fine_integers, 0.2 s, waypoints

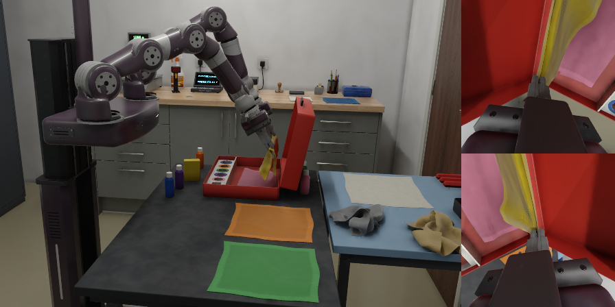R 537 165 175, 53 0 -85, 85 -1 53, 3. L 540 348 177, 53 0 -85, -85 1 -53, 3. Base. Camera 569 -1372 586, -11 95 -28, 99 12 1
53748,16549,17544,19135,18996,5406,313,54015,34834,17738,-18880,19161,-5491,290,0,0,0

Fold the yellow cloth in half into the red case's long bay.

53716,16224,17435,19249,18999,5229,61,54081,34923,17909,-18885,19161,-5378,0,-13,-8,2
